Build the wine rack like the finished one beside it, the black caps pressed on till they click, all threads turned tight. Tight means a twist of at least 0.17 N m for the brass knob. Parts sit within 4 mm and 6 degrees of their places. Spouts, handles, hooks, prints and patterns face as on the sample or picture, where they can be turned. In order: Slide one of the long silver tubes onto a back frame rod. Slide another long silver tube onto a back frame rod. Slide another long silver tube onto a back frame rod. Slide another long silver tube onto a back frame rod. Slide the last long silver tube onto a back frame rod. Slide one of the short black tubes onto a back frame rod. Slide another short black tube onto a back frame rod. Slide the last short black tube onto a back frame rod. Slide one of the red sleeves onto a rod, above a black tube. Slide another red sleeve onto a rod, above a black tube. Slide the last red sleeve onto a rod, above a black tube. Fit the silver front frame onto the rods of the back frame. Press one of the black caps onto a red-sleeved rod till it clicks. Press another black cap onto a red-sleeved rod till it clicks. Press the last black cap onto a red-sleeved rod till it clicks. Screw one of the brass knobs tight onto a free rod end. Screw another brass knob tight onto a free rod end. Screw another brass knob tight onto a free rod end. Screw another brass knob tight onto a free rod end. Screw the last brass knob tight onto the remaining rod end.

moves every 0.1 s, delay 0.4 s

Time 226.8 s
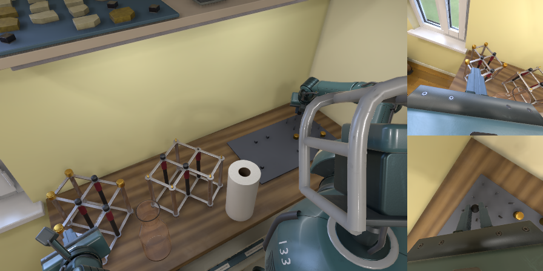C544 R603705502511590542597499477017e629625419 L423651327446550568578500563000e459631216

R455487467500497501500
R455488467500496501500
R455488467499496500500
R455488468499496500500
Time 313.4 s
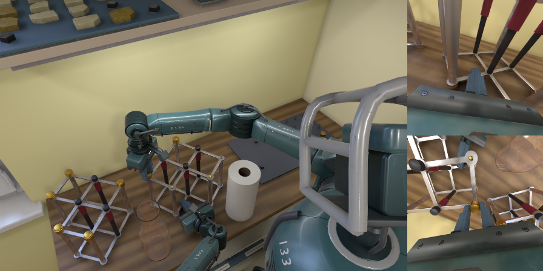C544 R452685397500600501458501409023e526636406 L477723397446529579582500557000e474677293

R499501501499559500500
R499501501500559500500
R499501501500558500500
R499501501500559500500
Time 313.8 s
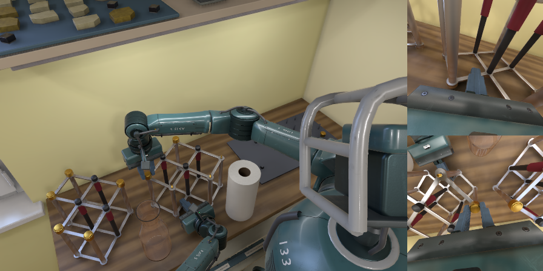C544 R453685397501600500405501467022e526637406 L477723397446529579582500557000e474677293

R499501501500559500500
R499501501500558500500
R499501501500559500500
R498501501500558500500
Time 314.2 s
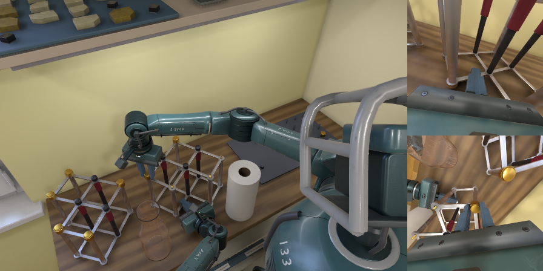C544 R453685397501600500413501548022e526638406 L477723397446529579582500557000e474677293

R498501501500553500500
R498501501500534501500
R498501501500515501500
hold
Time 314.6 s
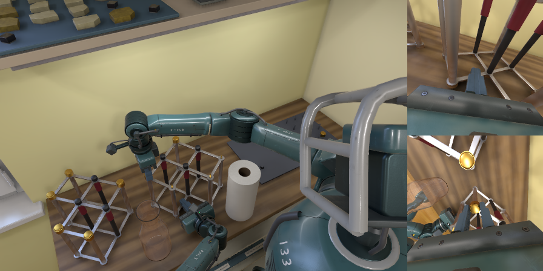C544 R453685397501600500477500597022e525639405 L477723397446529579582500557000e474677293

hold
R499501501500508500500
R499501501500515500500
R499501501500512500500
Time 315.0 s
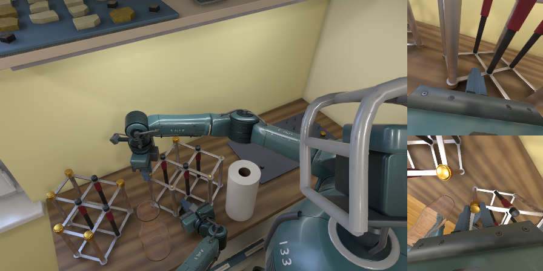C544 R453685397501600500507500600022e526640405 L477723397446529579582500557000e474677293

hold
R499501501500502500500
hold
R499501501500502500516
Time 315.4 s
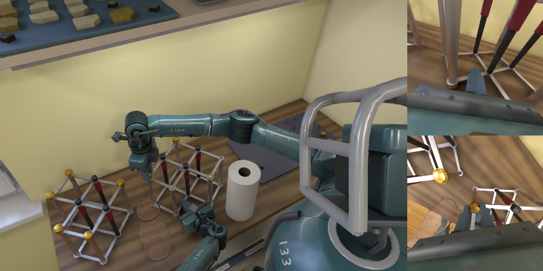C544 R453685397501600500519500598023e526640405 L477723397446529579582500557000e474677293

hold
hold
hold
hold
hold
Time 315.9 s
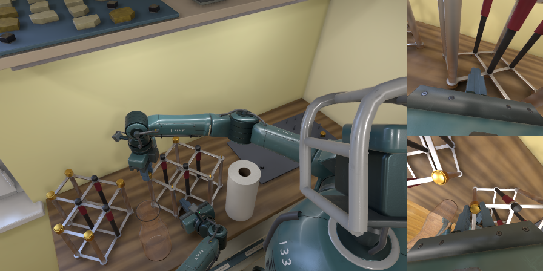C544 R453685397501600500521500598032e526640405 L477723397446529579582500557000e474677293

R499498501
R500487501
R504476503500499500500
R521478510500495500500
R540489519500491500500
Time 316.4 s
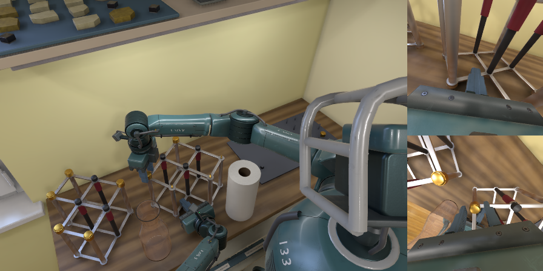C544 R453685397501600500522500598038e525640405 L477723397446529579582500557000e474677293

R551499524500490500500e546504542
R554502524500489500500e550497540
R554502524500489500500e552495535
R554502524500489499500e553497529
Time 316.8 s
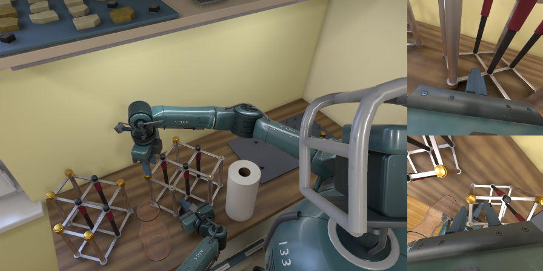C544 R461677400500600501515499599038e532638413 L477723397446529579582500557000e474677293

R554503524499489499500e554499524
R554503524499489499500
R554503525500489500500
R554505524500488499500
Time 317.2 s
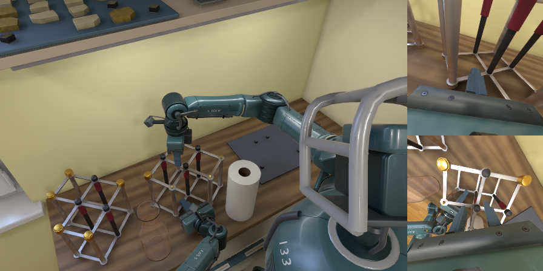C544 R484677409500600501500499600038e554637427 L477723397446529579582500557000e474677293

R554506524500489499500
R553508524500489499500
R552510524500489500500
R552513524500489500500
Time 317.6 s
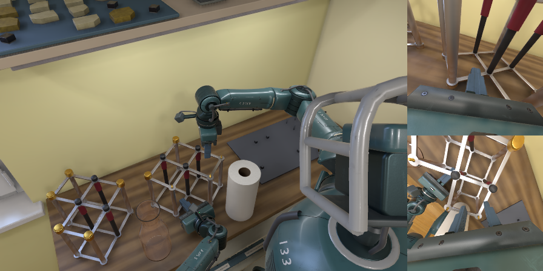C544 R506678418499600501484499599038e578637433 L477723397446529579582500557000e474677293

R552514524500490499500
R551515523500490499500
R551516523500489499500
R552516523500489500500
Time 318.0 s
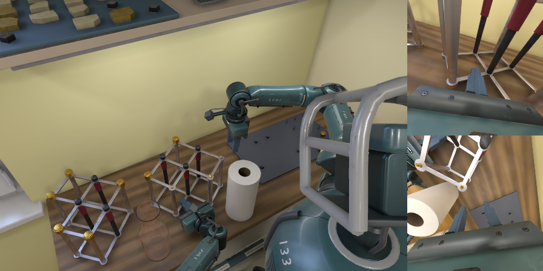C544 R529682427499600501469499595038e603635431 L477723397446529579582500557000e474677293

R552516523500490500500
R551516523500490499500
R551516523500489499500
R552516524500489500500e527488476
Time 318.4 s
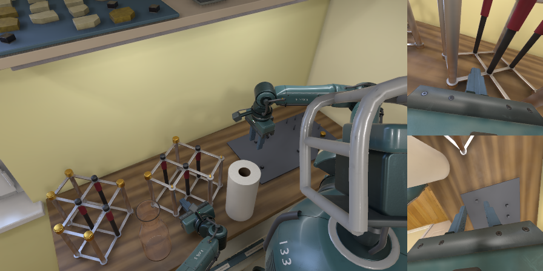C544 R548687434500600500456500590038e619630425 L477723397446529579582500557000e474677293

R551516523500489500500
R551516523500489499500
R552516523500489499500
R552516523500489499500
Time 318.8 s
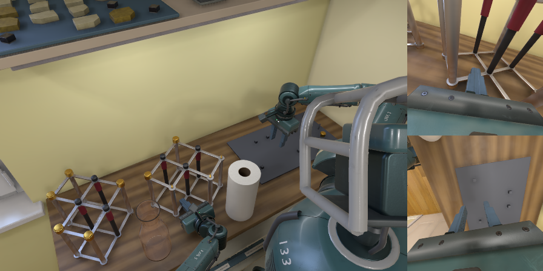C544 R573694443499600500442500581038e638621411 L477723397446529579582500557000e474677293

R551515522500490499500
R551515523500490499500e507502492
R552515523500489500500
R551516523500489500500
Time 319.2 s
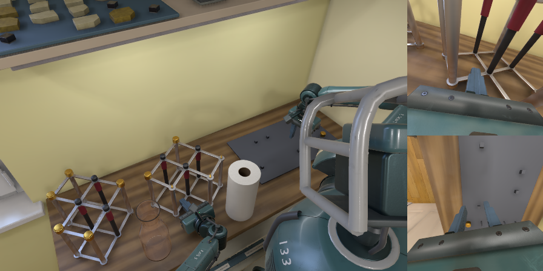C544 R595700452499600499430500572038e644617404 L477723397446529579582500557000e474677293

R551516523500489499500
R551516523500489499500
R551515523500489499500
R549514522500489499500e496517507
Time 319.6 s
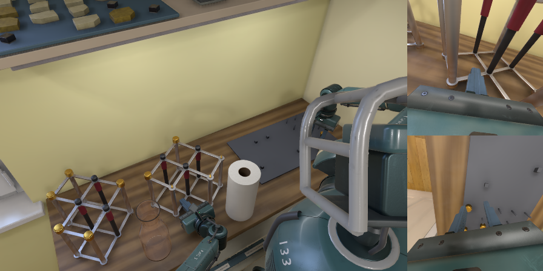C544 R616706460499600499421500561038e646618401 L477723397446529579582500557000e474677293

R542512518500491499500e495518509
R530509513500494500500e494512509
R516505508500496499500e495505505
hold
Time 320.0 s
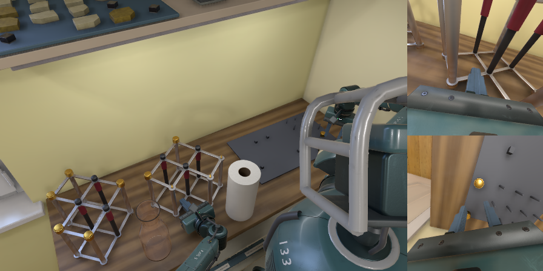C544 R638713469500600499412500548038e645623404 L477723397446529579582500557000e474677293

hold
hold
R501506500
R502512501500501500500
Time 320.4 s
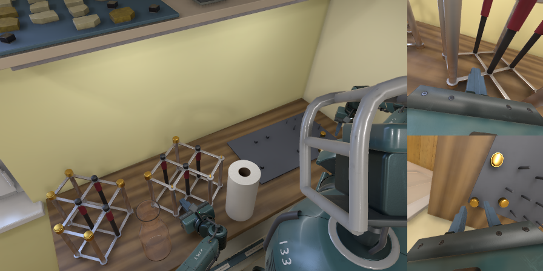C544 R646715472500600498409500542038e643626406 L477723397446529579582500557000e474677293

R502518501
R501520501
R500517501
R500511501501500500500
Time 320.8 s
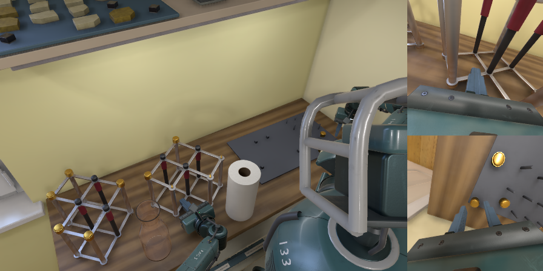C544 R647717472500600499410501543038e642627407 L477723397446529579582500557000e474677293

R500506500
hold
hold
hold
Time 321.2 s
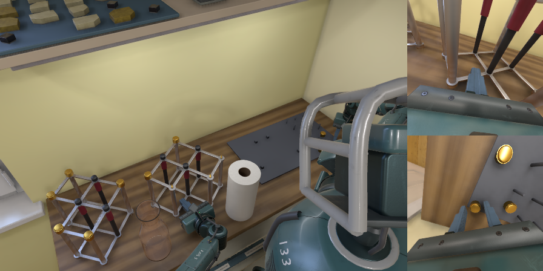C544 R647724472500600499410501543038e640629410 L477723397446529579582500557000e474677293

R499500501500500499479
hold
hold
R500501500
hold
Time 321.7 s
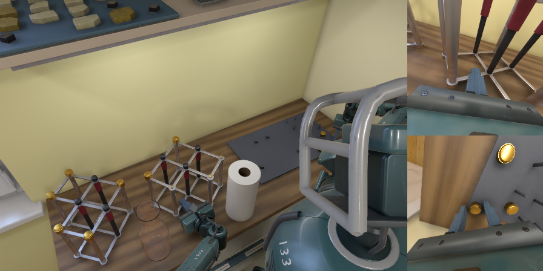C544 R647725472500600499410500543038e640630410 L477723397446529579582500557000e474677293

hold
hold
R500501500499500500490
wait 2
R500501500500500500500
hold
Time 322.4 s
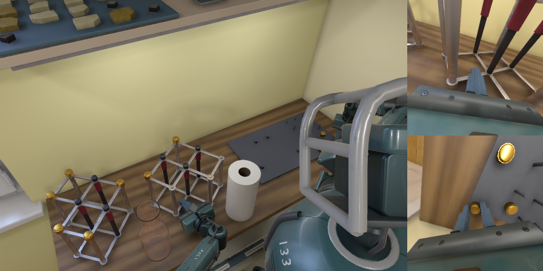C544 R647724472501600499410501543024e640630410 L477723397446529579582500557000e474677293

hold
R493490497500498500500
R486478493500496500500
R473469486500491500500
R462469480499487500500
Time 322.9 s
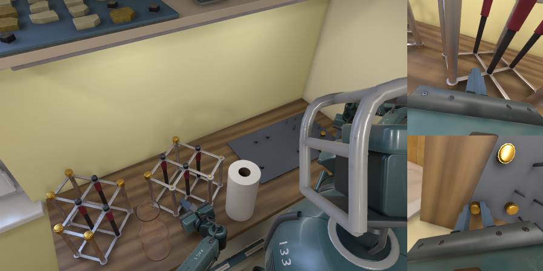C544 R647724472500600499410501543024e640630410 L477723397446529579582500557000e474677293

R453472477500484500500e513484482
R451476475500483501500
R450478474499483501500
R451479474499483500500
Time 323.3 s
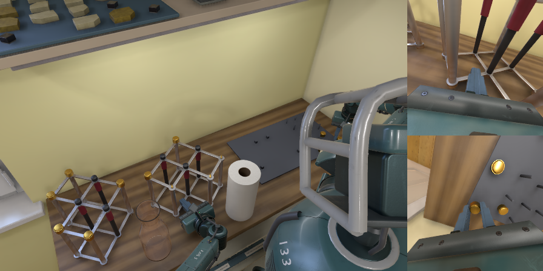C544 R639715468501600500406501534024e645622403 L477723397446529579582500557000e474677293

R450480474499483500500
R450480474500483501500e500497499
R451480475500483501500e498502503
R451479475499483500500
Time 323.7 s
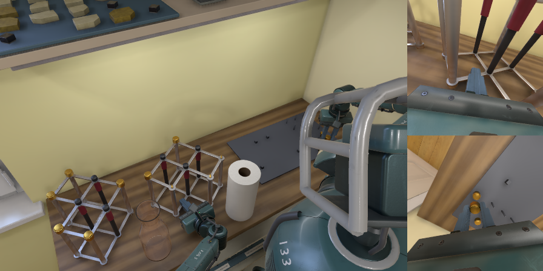C544 R619705458501600499401501511024e648617398 L477723397445529579582500557000e474677293

R450479474499483500500
R450479474499483500500
R451479474500483501500
R451479474500483501500
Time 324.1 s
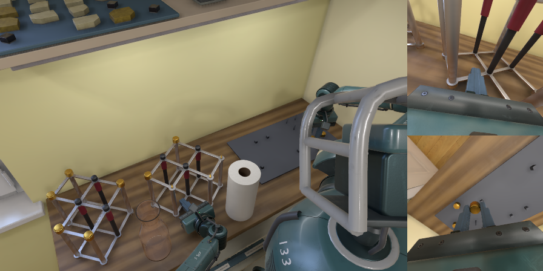C544 R599696448500600500401500486024e647616399 L477723397445529578582500557000e474677293

R451479475499483500500
R450479475499483500500
R450480474500483500500
R450479474500483500500
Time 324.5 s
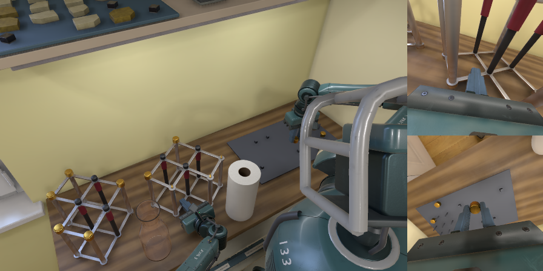C544 R578687438501600500407501462024e642618406 L477723397445529579582500557000e474677293

R450479474499483500500
R450479474499483500500
R450480474500483500500
R450482474500483501500e436514519
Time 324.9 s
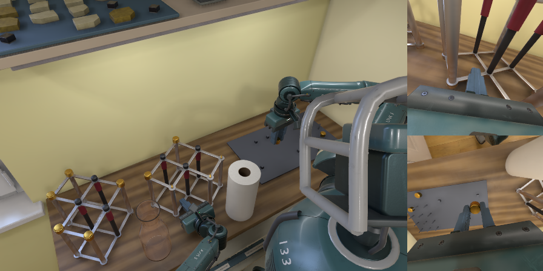C544 R560679429501600500418501443024e633623416 L477723397445529578582500557000e474677293

R449488473499482501500e435509513
R448495472499482500500e436506508
R448501472500482500500e436502502
R447504472500481500500e441494498
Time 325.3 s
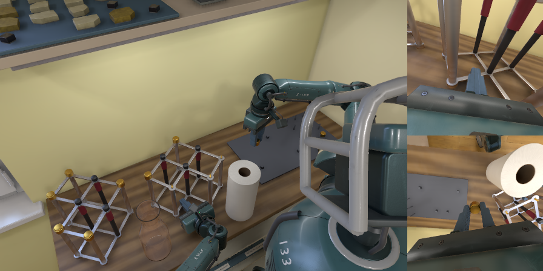C544 R537669418501600500436501423024e604634431 L477723397445529578582500557000e475677293

R448507473500481501500e446492494
R448510474500482501500e446498489
R448512473500482501500e447502485
R448513473500482500500
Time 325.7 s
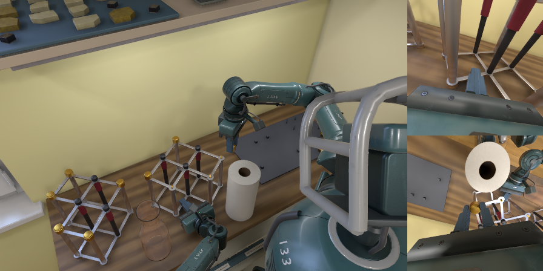C544 R515668407501600500458500409024e578634433 L477723397445529578582500557000e475677293

R448514473500482501500
R450515474500483501500
R460516480500486501500
R472514487499490500500
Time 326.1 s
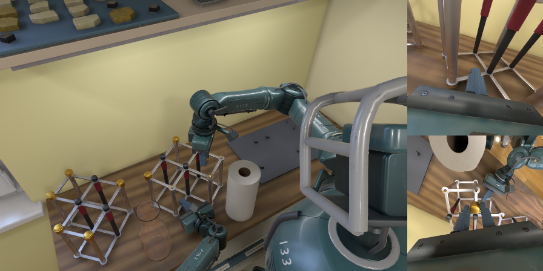C544 R496671398501600500481500402024e561634429 L477723397445529579582500557000e474677293

R486510494499495500500
hold
hold
hold
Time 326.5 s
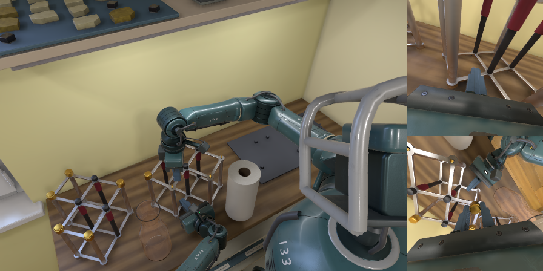C544 R475677388501600500506500400024e540635419 L477723397445529579582500557000e475677293

hold
hold
hold
hold
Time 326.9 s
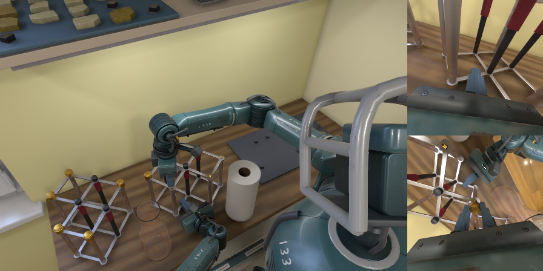C544 R473679387501600500509500400024e539636418 L477723397446529579582500557000e474677293

R500505501
R500510501501500500500
R500516501
R499517501
R499512501
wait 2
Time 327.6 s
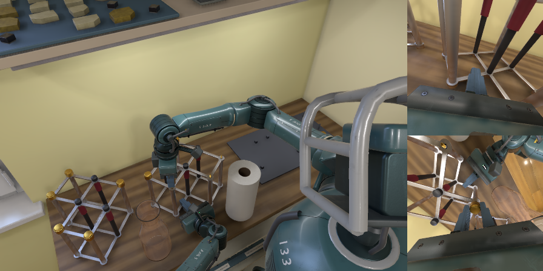C544 R473681387501600500509500400024e539637418 L477723397446529579582500557000e474677293

R500503501
R500497501
R500491501
R500487500
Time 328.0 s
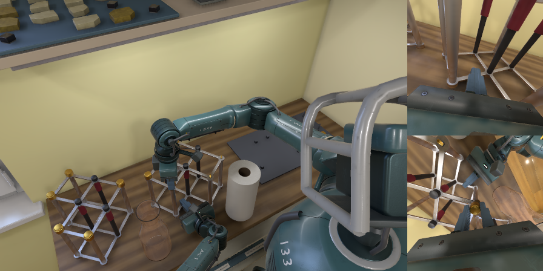C544 R473683387500600501509500400023e539638418 L477723396445529579582500557000e475677293

R499491500
hold
hold
R500501501
